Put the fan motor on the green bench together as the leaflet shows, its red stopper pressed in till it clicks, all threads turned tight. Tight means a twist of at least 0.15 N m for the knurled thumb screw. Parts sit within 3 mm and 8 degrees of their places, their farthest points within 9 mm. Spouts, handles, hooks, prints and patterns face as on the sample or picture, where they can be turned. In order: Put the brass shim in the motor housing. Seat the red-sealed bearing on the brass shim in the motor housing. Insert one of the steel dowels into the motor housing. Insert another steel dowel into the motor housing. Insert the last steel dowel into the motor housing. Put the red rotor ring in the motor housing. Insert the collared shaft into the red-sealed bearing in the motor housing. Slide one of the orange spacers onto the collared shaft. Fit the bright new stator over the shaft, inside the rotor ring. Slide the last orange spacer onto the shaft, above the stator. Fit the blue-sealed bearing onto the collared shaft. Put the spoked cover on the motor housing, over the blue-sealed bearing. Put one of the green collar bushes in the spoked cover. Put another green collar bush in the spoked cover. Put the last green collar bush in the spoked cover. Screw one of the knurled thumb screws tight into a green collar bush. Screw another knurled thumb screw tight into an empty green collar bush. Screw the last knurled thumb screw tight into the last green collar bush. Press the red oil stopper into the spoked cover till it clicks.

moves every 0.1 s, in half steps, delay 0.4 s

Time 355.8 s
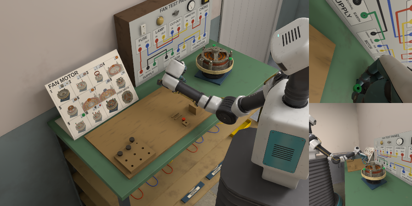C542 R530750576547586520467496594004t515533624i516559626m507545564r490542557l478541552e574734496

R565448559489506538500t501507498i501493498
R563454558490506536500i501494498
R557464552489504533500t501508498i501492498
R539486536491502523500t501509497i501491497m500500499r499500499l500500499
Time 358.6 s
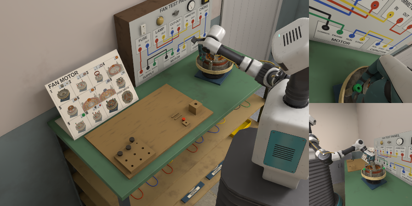C542 R555738604497600499477500597004t515533624i516559626m507545564r490543557l479541551e619714527

R499498497t500504499i500496499m501500500
Rt500499500i500501500m501500501
Rt500497500i500503500m500500501
Rt500496500i500505500
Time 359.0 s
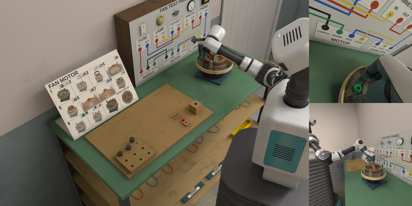C542 R555738604497600499477500597003t515533624i517559626m507545563r489543556l478541551e619714527

hold
Rt500497500
Rt500499500i499502500m500499504r500500503l500499502
Rm499499507r500499504l501498505
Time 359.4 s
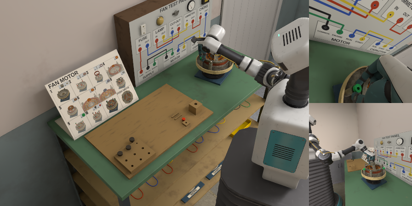C542 R555738604497600499477501597006t515532624i517560626m507545563r489543556l478541551e619714527

Rm499499507r501498507
R501494498m500498504l500499502
R501488498m500500503r500500503l500500502
R501482498501500498500m500500502r500500502
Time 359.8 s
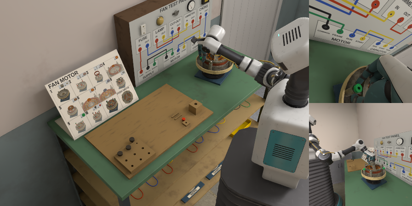C542 R555739604497600498477501597012t515528624i516565626m507544565r489543557l478541552e619714527

R499480497502500497500r500500502
R499480497502500497500t500504500i500494499m500501502r500499502l501500503
R499480497
R501482498501500498500t500504500i500494500
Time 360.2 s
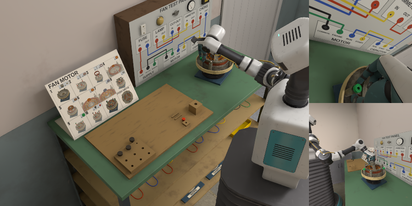C542 R555738604497600498477501597011t515528624i516566626m507542572r490541563l478539556e619714528

R502486497t500503500i500496500
Rt500503500i501496500
Rt500503500i501495500
R499498497t500504500
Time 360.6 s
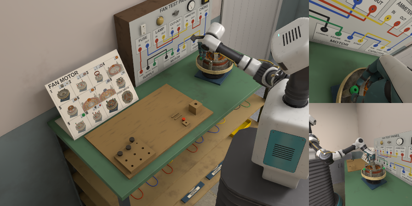C542 R555735604499600499477500597007t515531624i516562625m507543574r490540566l479539559e617713528

R499500497t500504500i500495500
R499502497t500504500i500495500
R501502498t499504500
R501502498t499504500
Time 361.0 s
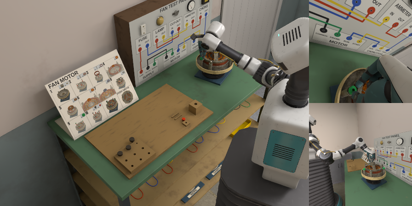C542 R555733604500600500477500597001t515534624i516557625m506544574r490540566l479539560e617713528

R502506497t500505500
R500510496t501504499i501497499l500500499
R500512496t501507498i501494498m500500498r500501498l500500498
R500516496500500500500t501510497i501491497m500500497r500500497l500500497
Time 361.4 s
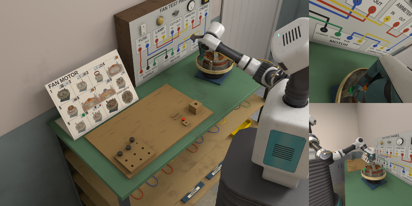C542 R555734604500600500477500597000t515538624i517551626m506544574r490540566l479539560e617714528

R500520496t501507498i501495498m500500497r500500497
R501526494t503519493i504480491m500500497r500500497l500500498
R501530494t501507498i501494498m500500497l500500498
R500534496t503518493i504479491m500500497r500500497l501501498
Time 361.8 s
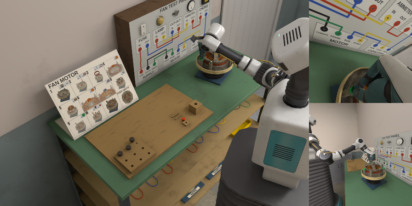C542 R555736604500600500477500597000t515539625i517550625m506544574r490540565l479539559e617714528

Rm500500497l501501498
Rm500500497r500500497l501501498
Rm500500497l500500498
Rm500500497r500501498l500500498
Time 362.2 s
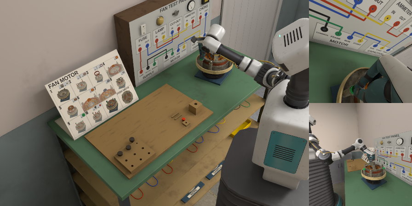C542 R555736604499600502477498597000t514541624i517551626m507544570r490540562l479539556e618714527

R500534496
Rm500501498r499501498l500501499
Rr499501499l500501499
R499528497
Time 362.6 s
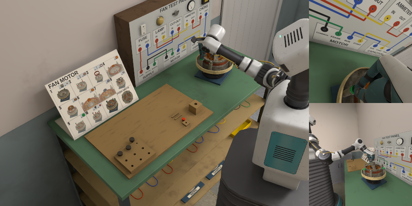C542 R555736604499600502477498597000t514542624i517551626m507544566r490540559l479540554e618714527

R501518498r500502499
R500506500
R500494500
R498482499t502515494i503482492
R499474497t501507497i501493497m500499505r500498503l500500503
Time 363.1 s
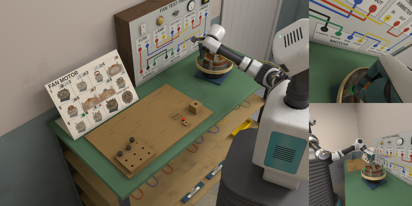C542 R555736604499600501477498597000t514542624i517551626m507545563r490542557l478541551e618714527

R500466496t501495499i499508500m500498508r500497507l501498507
R500468496t501482500i497522500m500500506r500498509l500499505
R500474496i498520500m500500506l500499502
Rm500500502r500500502l500500502
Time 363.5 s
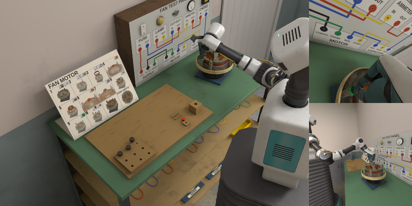C542 R555735604500600499477500597000t514540625i517550625m507545563r490543556l478541551e617714528

Rm500500502r500500501
Rm500500502
R499496497
Rl501499501
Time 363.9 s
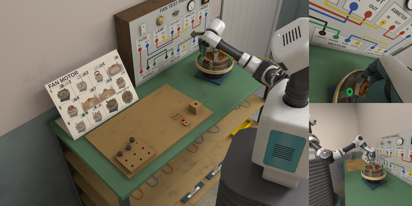C542 R555729604500600500477500597016t515525624i515569625m507544572r490540565l478540557e617712529

B500500501
B500504507
B499511520
B497518535
B495525548
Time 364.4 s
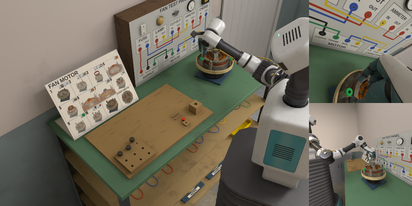C542 R555729604500600500477500597020t515522624i515572625m507543574r490540566l479539559e617712529

B494531559
B494536567
B493538572
B492539575
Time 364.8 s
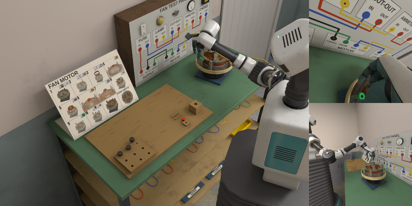C542 R544730598499600500472500596020t515522624i515572625m507543574r490540566l479539560e609712526

B492537573
B493536570
B494532562
B495527552
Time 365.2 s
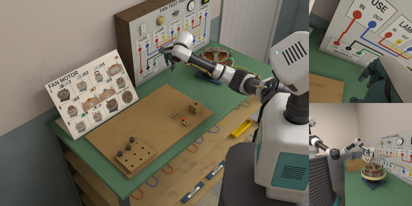C542 R506729570500600500454500589020t515522624i515572625m507543574r490540566l479539560e584712512

B496521540
B498514526
B500506511
hold
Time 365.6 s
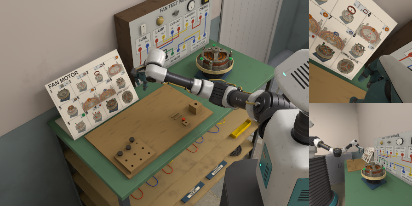C542 R473729533500600500437500578020t515522624i515572625m507543574r490540566l479539560e561712493

hold
hold
hold
hold
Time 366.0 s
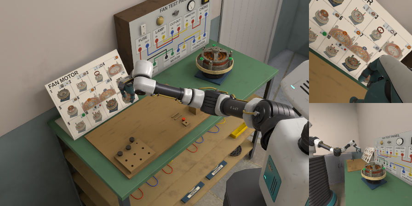C542 R461729516500600500430500572020t515522624i515572625m507543574r490540566l479539560e552712483

hold
hold
hold
R504502490500498500500
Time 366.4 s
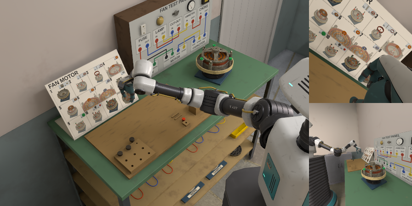C542 R461730517500600500431500572020t515522624i515572625m507543574r490540566l479539560e552712484

R504508479502494501500
R505522461502490501500
R507534446501484503500
R510546431501480503500
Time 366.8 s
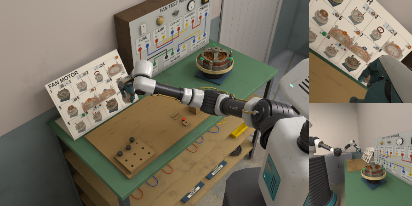C542 R461730516500600500431500572020t515522624i515572625m507543574r490540566l479539560e552712483

R510552422502478504500
R509556416502476504500
R511556417501476503500
R508550425502478501500
